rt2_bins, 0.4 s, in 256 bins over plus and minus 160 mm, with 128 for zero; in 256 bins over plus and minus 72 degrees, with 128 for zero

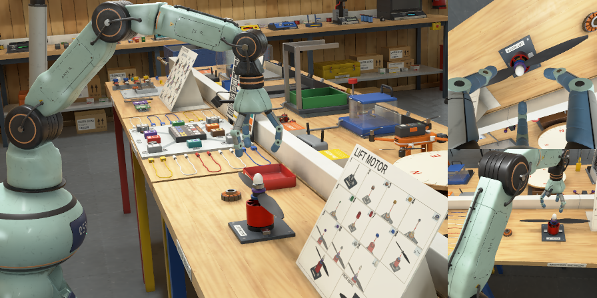R 571 -136 221, -1 0 -100, 64 77 -1, 86, tips 0 -56 147, 42 25 146, -42 25 146. Base. Camera 602 -1868 662, -6 97 -25, 100 5 -6

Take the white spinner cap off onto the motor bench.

0 138 124 118 128 128 121 92 128 130 128 127 127 128 128 128 128 128 128 128
